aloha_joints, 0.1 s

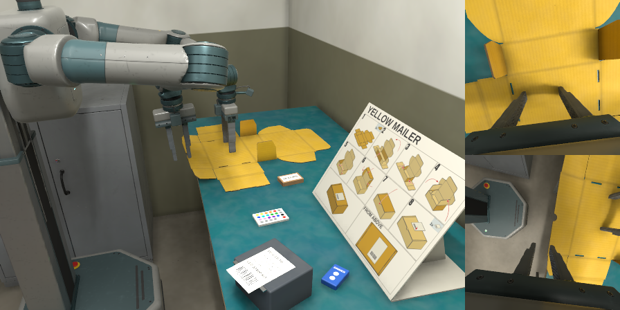R joints 89 26 -111 131 71 -75 18, 419 -86 55, 6 0 -100, 100 0 6, 36. L joints 78 18 -97 89 78 -79 73, 608 35 15, 0 0 -100, 1 -100 0, 84. Torso joints 719. Base. Camera 333 -1263 612, 19 88 -44, 97 -24 -5
[1.358, 0.313, -1.688, 1.554, 1.366, -1.386, 1.277, 0.65, 1.548, 0.460, -1.946, 2.292, 1.231, -1.317, 0.320, 0.28, 0.719, 0.000, 0.000, 0.000]

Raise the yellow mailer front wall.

[1.344, 0.314, -1.694, 1.544, 1.359, -1.371, 1.264, 0.66, 1.472, 0.452, -1.979, 2.248, 1.200, -1.287, 0.297, 0.28, 0.718, 0.000, 0.000, 0.000]
